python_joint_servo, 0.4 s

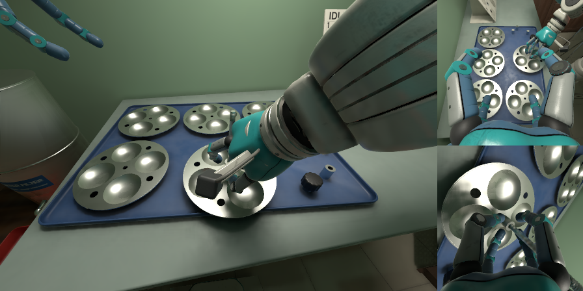R joints 65 36 -90 133 26 -80 128, 331 -49 60, 47 30 -83, 88 -25 41, 29, tips 0 -21 123, 22 0 124, 0 21 123, -21 0 123. L joints 55 63 -43 108 -63 62 -89, 439 142 258, -1 -79 -62, -72 -43 55, 114, tips 0 64 123, 64 0 123, 0 -63 123, -63 0 123. Torso joints 487. Base. Head -6 42. Camera 159 -9 257, 74 -8 -67, -10 -99 0
right.servo_j([1.133, 0.622, -1.571, 2.328, 0.449, -1.401, 2.228])
right.gripper.move(0.029)
right.move_thumb(0.000, -0.021, 0.123)
right.move_index(0.022, 0.000, 0.124)
right.move_middle(0.000, 0.021, 0.123)
right.move_ring(-0.021, 0.000, 0.123)
left.servo_j([0.968, 1.098, -0.746, 1.882, -1.100, 1.079, -1.561])
left.gripper.move(0.114)
left.move_thumb(0.000, 0.064, 0.123)
left.move_index(0.064, 0.000, 0.123)
left.move_middle(0.000, -0.063, 0.123)
left.move_ring(-0.063, 0.000, 0.123)
torso.move(0.487)
base.move(0.000, 0.000, 0.000)
head.move(-0.104, 0.734)

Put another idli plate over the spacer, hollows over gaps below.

right.servo_j([1.280, 0.640, -1.440, 2.362, 0.791, -1.450, 2.201])
right.gripper.move(0.030)
right.move_thumb(0.000, -0.021, 0.122)
right.move_middle(0.000, 0.022, 0.124)
left.servo_j([0.970, 1.098, -0.746, 1.882, -1.099, 1.080, -1.560])
left.move_index(0.063, 0.000, 0.123)
left.move_middle(0.000, -0.064, 0.122)
left.move_ring(-0.063, 0.000, 0.124)
torso.move(0.486)
base.move(0.000, 0.000, 0.001)
